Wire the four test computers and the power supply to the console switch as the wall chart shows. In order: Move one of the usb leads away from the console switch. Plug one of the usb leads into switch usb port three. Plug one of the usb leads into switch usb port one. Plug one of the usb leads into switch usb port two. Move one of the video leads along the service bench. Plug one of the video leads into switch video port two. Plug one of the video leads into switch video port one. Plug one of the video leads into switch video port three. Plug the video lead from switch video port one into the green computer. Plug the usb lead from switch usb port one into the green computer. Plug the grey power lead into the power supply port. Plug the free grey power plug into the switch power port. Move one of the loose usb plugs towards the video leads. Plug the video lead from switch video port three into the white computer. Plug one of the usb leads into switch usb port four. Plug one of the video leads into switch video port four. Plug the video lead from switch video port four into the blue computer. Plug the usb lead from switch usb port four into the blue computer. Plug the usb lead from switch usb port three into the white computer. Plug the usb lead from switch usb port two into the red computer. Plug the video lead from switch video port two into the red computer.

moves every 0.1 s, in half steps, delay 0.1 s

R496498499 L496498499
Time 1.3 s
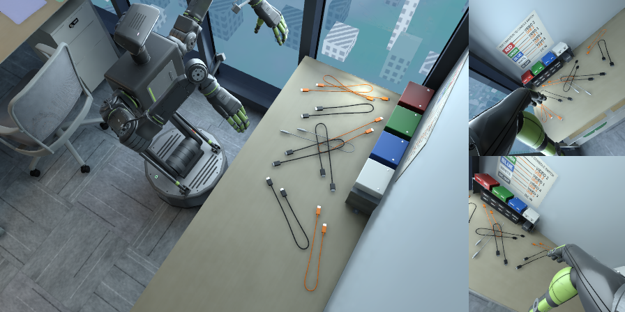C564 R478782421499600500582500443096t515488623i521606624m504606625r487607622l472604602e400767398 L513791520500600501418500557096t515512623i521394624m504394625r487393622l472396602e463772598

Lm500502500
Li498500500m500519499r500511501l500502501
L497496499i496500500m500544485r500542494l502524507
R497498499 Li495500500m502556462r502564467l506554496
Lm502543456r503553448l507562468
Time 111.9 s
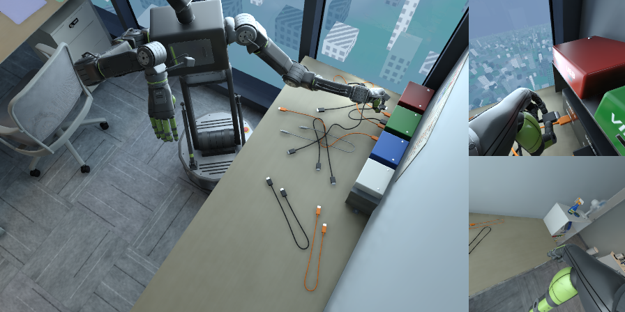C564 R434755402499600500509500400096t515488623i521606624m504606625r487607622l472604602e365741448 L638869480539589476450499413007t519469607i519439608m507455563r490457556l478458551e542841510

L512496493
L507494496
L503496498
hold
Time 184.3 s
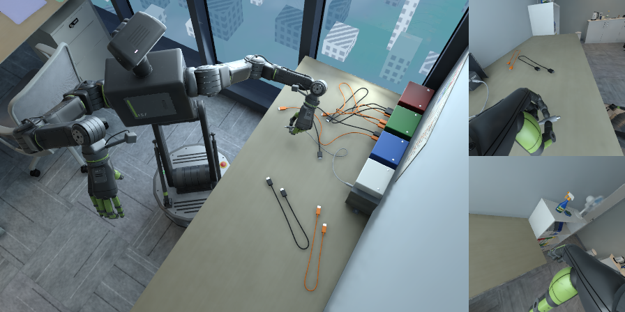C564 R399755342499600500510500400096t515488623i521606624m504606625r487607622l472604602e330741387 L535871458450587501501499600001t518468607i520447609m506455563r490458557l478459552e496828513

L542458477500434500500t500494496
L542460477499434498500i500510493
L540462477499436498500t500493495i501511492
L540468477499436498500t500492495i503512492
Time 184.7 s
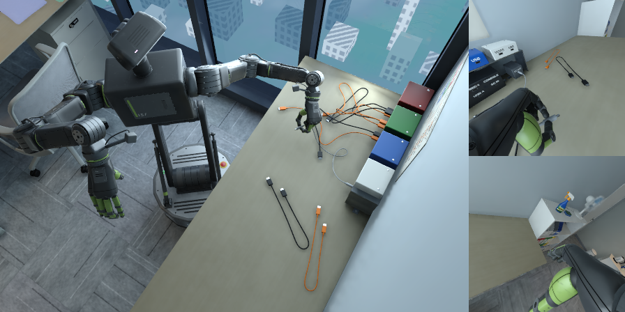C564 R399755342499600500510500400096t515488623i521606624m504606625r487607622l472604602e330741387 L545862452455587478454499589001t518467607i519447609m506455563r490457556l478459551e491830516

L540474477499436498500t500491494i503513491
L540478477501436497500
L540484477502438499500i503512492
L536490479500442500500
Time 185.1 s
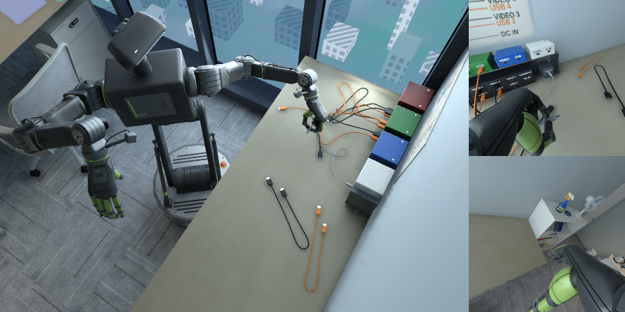C564 R399755342499600500510500400096t515488623i521606624m504606625r487607622l472604602e330741387 L555857446471587460419500558001t518467607i519447609m506455563r490457556l478459551e486832517

L533496481499446498500
L527500482499452498500
L525502483499454498500t500495496i502509494m500499499l500499499
L525504483500456500500t499498497i501507495
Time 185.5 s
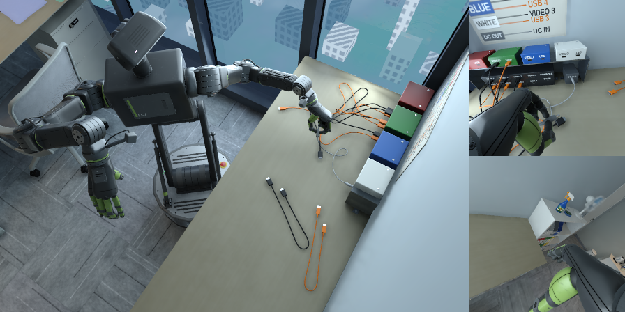C564 R399755342499600500510500400096t515488623i521606624m504606625r487607622l472604602e330741387 L563857441489587451403500523001t518467607i519447609m506455563r490457556l478459551e485836514

L526508485502458499500i502508495
L526510485502458499500
L523512484502458499500
L525514483502458499500t499497498
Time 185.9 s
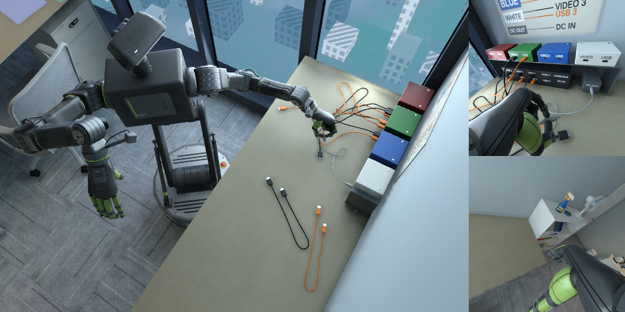C564 R399755342499600500510500400096t515488623i521606624m504606625r487607622l472604602e330741387 L569859438504587450400500491002t518468607i521447609m506454562r490457556l478458551e485842506

L525518483502456499500
L527520482502456499500t500495497i500509494
L528522481501454497500t500495496
L531524482501452497500t500494495i501510493
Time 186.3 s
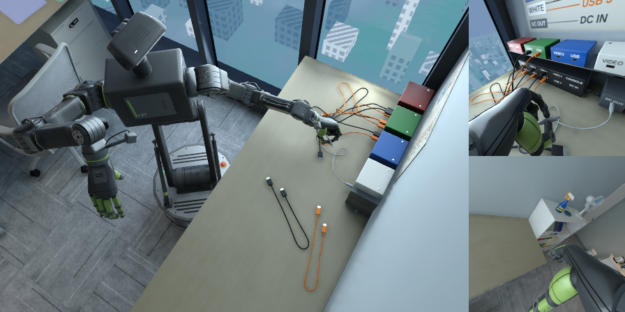C564 R399755342499600500510500400096t515488623i521606624m504606625r487607622l472604602e330741387 L576863434520587455409500459001t518467607i520447609m506454562r490457556l478458551e487849493

L533526478500450500500t500492495i502511492
L539526475500450500500t500491494i503512491e530504413
L544528472502450499500i503513491e536494411
L542528473502458499500
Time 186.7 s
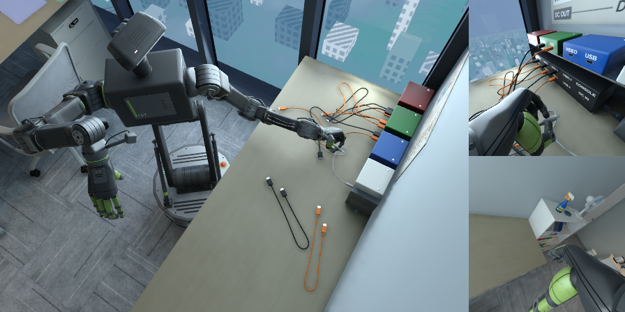C564 R399755342499600500510500400096t515488623i521606624m504606625r487607622l472604602e330741387 L586869429535587465430500429001t518467608i519447609m506454562r490457556l478458551e491852475

L537522476502470499500i503512492
L526514485502482499500
L514506492
L505502497
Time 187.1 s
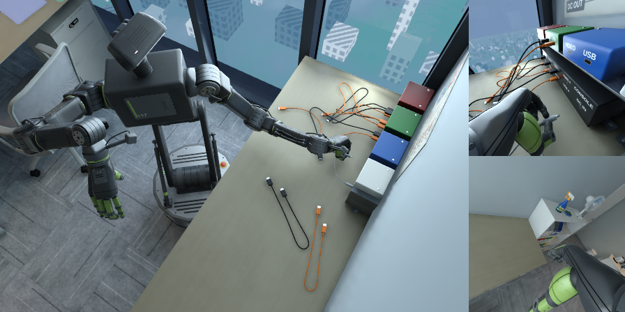C564 R399755341499600500510500400096t515488623i521606624m504606625r487607622l472604602e330741387 L593874424542587473445501416001t518467608i519447609m506454562r490457556l478458551e497849461

L502498499499500498500
hold
L498498501
hold
hold
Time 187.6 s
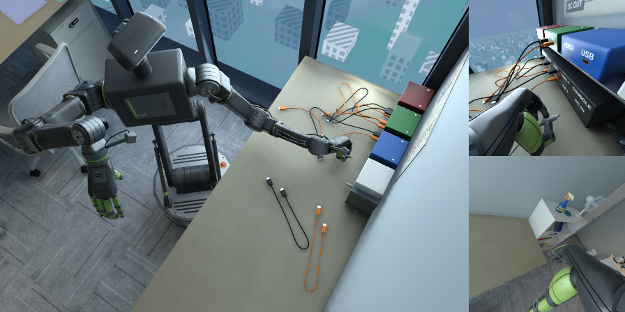C564 R399755342499600500510500400096t515488623i521606624m504606625r487607622l472604602e330741387 L594874424542587473445501416001t518467608i519447609m506454562r490457556l478458551e498849460

hold
hold
hold
L498496504
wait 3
L513500495502502503500t499489492i503515489
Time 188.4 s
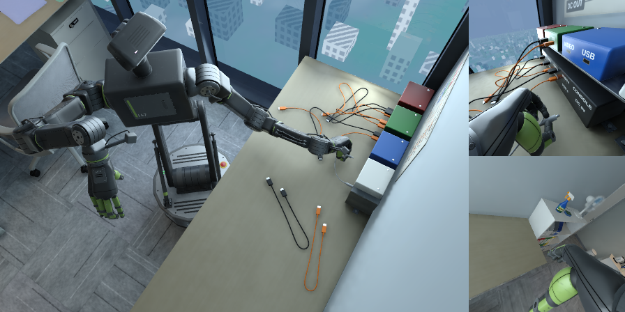C564 R399755342499600500510500400096t515488623i521606624m504606625r487607622l472604602e330741387 L594874424542587473445501416001t518467608i519447609m506454562r490457556l478458551e498849460

L529504490504504507500t499488492
L537504488505504509500
L535504484504504507500i503515489
L527500487502504503500
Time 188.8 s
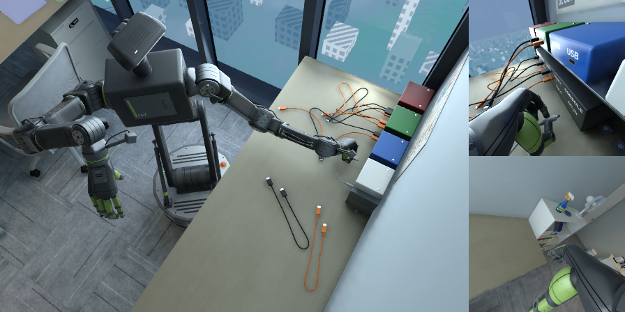C564 R399755342499600500510500400096t515488623i521606624m504606625r487607622l472604602e330741387 L600876422537589475443501418001t518467608i519447609m506454562r490457556l478458551e503845457

L518496492501502502500
L510496494t499490493i503514491
L507496496t499494495i502510493
L503496498t499496496i502509495
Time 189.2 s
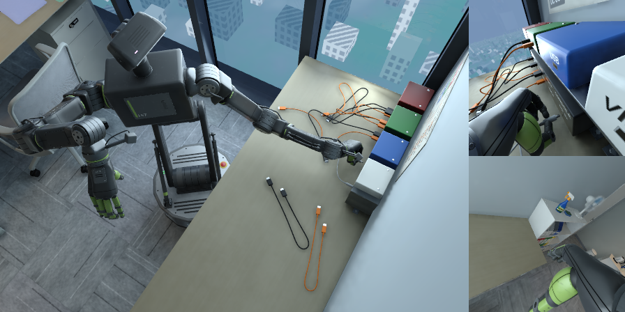C564 R399755342499600500510500400096t515488623i521606624m504606625r487607622l472604602e330741387 L604876419535590475442500418001t518467608i519447609m506454562r490457556l478458551e507841453

Li502509494
Lt498496496
L498498501
hold
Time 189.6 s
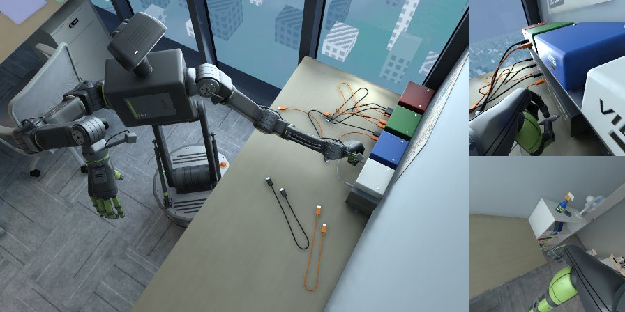C564 R399755342499600500510500400096t515488623i521606624m504606625r487607622l472604602e330741387 L605876419536590475442500418001t517467607i520447609m506454562r490457556l478458551e508840452

hold
hold
L500496500
L504496500
L506496499
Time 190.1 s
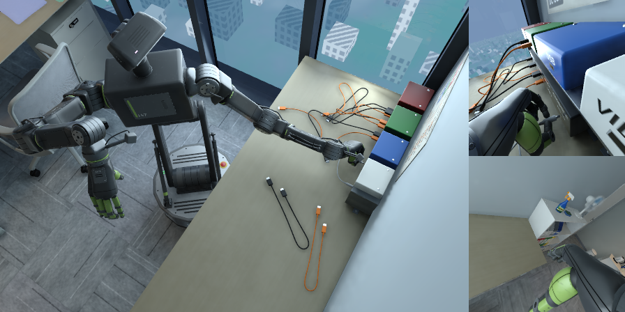C564 R399755342499600500510500400096t515488623i521606624m504606625r487607622l472604602e330741387 L606876419536590475442500418001t517467607i520447609m506454562r490457556l478458551e508840452

L503496498499500498500
L502496496
L502496496t500495496i501510493
L503496498t501493495i502512492
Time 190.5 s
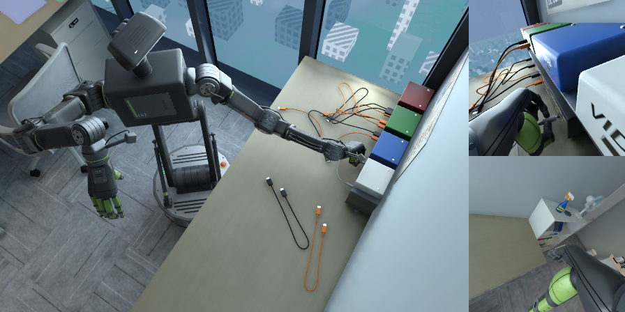C564 R399755342499600500510500400096t515488623i521606624m504606625r487607622l472604602e330741387 L607876418536590475442501418001t516467607i520447609m506454562r490457556l478458551e509839451

Lt501492494i501513491
Lt502491493i502514490
Lt502489493i503515489
Lt503486490i504518486m500500501
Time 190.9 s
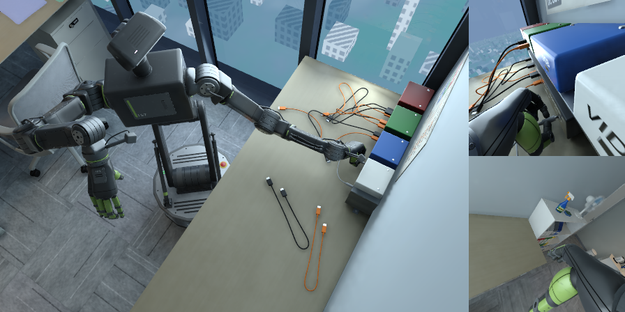C564 R399755342499600500510500400096t515488623i521606624m504606625r487607622l472604602e330741387 L607876418536590475442501418001t516467607i519447609m506454562r490457556l478458551e509839450

L499496498500492500500t504479485i506523479l501501501
L499496498500486500500t504478485i506524479
L499496498500488500500t504478484
L501496497500492500500
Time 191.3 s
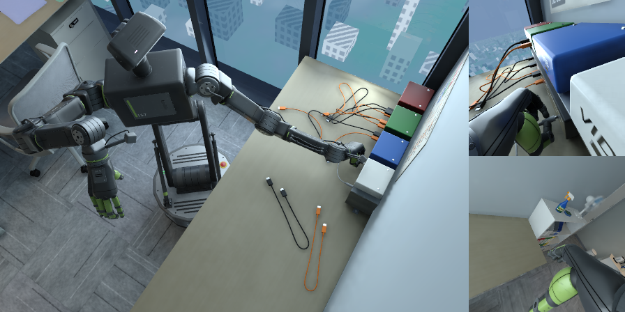C564 R399755342499600500510500400096t515488623i521606624m504606625r487607622l472604602e330741387 L607876418537590477447500415001t516467608i519447609m506455563r490457556l478458551e509838448

L504496495499490498500
L508496493499488498500
L511494491499486498500
L513494490499486498500
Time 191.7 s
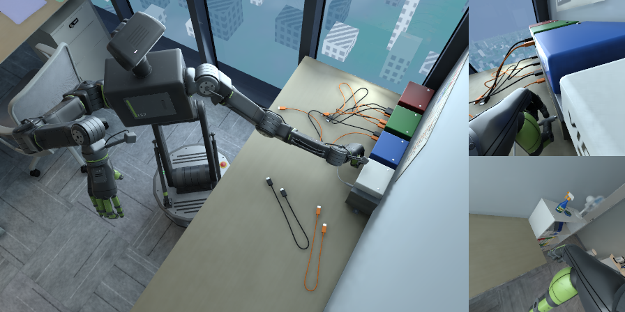C564 R398755342499600500510500400096t515488623i521606624m504606625r487607622l472604602e330741387 L607877417539590480454500411001t515466608i519446609m506455563r490457556l478459551e510836445

L515492489499490498500
L516492491t507478483i506524480
L515492494
hold
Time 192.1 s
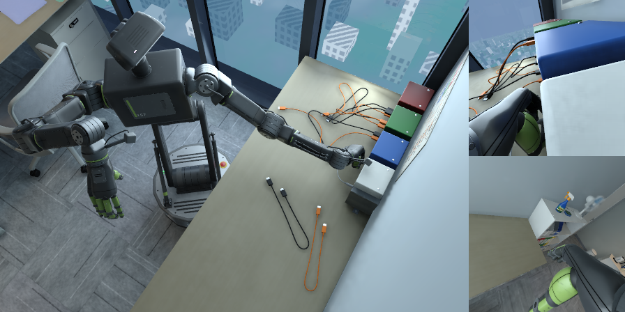C564 R398755342499600500510500400096t515488623i521606624m504606625r487607622l472604602e331741387 L608877416540590483460500408000t513464606i519446610m506454563r490457556l478459551e513831440

L511490496
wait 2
L511492496
L513494495
L512494493
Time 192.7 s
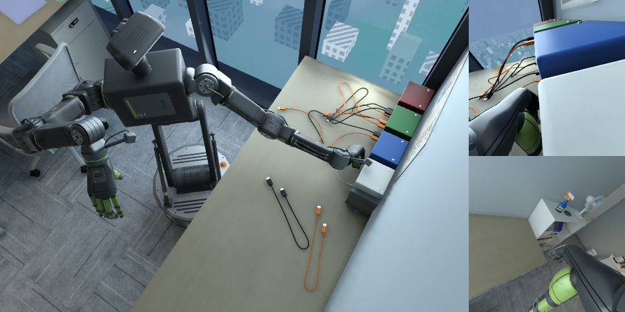C564 R398755342499600500510500400096t515488623i521606624m504606625r487607622l472604602e331741387 L608877416540590483460500408000t513464605i518446610m506454563r490457556l478459551e513831440

L513492490
L513488490t507481486i506524478m500500499
L514486492
L511490496
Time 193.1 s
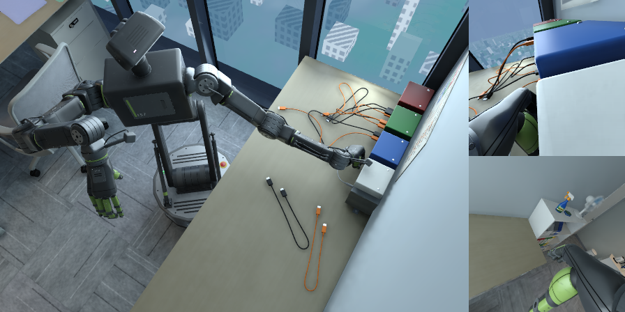C564 R398755342499600500510500400096t515488623i521606624m504606625r487607622l472604602e331741387 L609877416540590483460500408000t513464606i518446610m506454563r490457556l478459551e513830440

L510488497
L511490498
L512494497
L511496496
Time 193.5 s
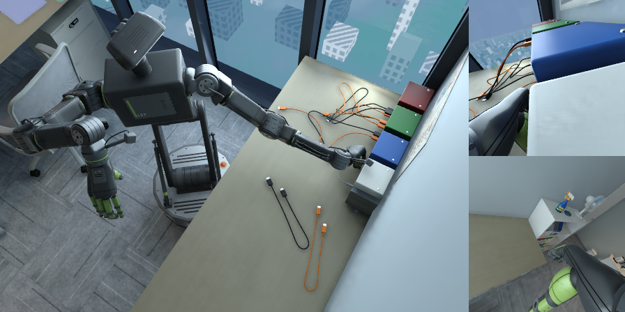C564 R398755342499600500510500400096t515488623i521606624m504606625r487607622l472604602e331741387 L609877416540590483460500408000t513464606i519446610m506455562r490457556l478459551e514830439

L510496494
L511496491
L510494489
L511494491
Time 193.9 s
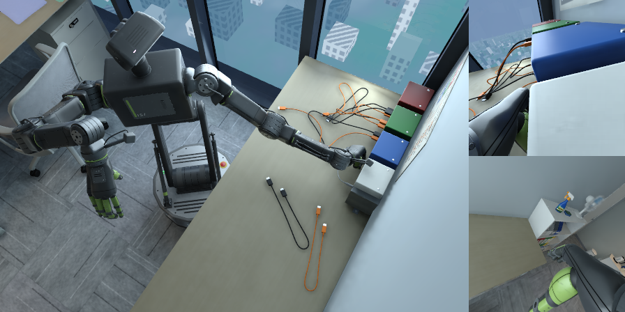C564 R398755342500600500510500400096t515488623i521606624m504606625r487607622l472604602e331741387 L609877415540590483460500408000t513464605i519445610m506455562r490457556l478459551e514829439

L510492494
hold
hold
hold
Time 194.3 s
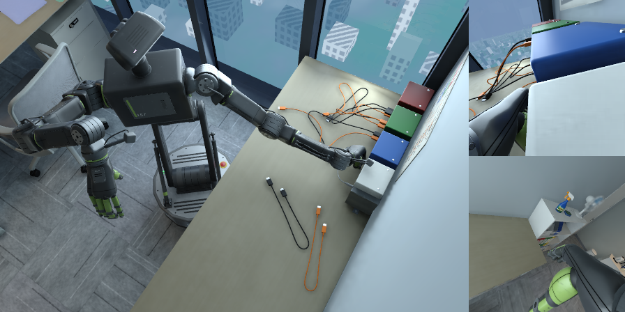C564 R398755342499600500510500400096t515488623i521606624m504606625r487607622l472604602e331741387 L610877415540590483460500408000t513464605i519445610m506455562r490457556l478459551e514829439

hold
hold
hold
L505492497t507483490i505521484
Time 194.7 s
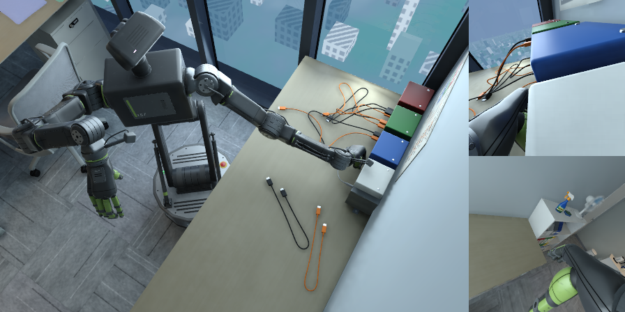C564 R398755342499600500510500400096t515488623i521606624m504606625r487607622l472604602e331741387 L609877415540590483460500408000t513464605i519445610m506455562r490457556l478459551e514829439

L502492499t503493497i502509495
Lt500501500i500499500
L502494499t500503500i500497500
Lt500506501i499495500
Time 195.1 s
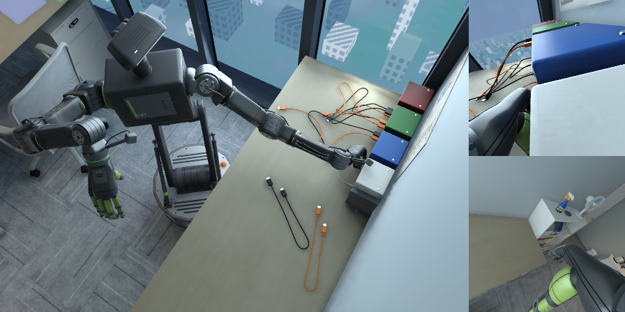C564 R399755342499600500510500400096t515488623i521606624m504606625r487607622l472604602e331741387 L610876415541590482459500409000t512464606i519444610m506455562r490457556l478459551e513830440

L497496502t501515501i498483498m500501505r500501502l500501503
L493490504t503511501i498484497m500502507r500502506
L488484507t504505500i499491498m500501508r500501504l501503504
L482474513m500501507r500503504l501501504
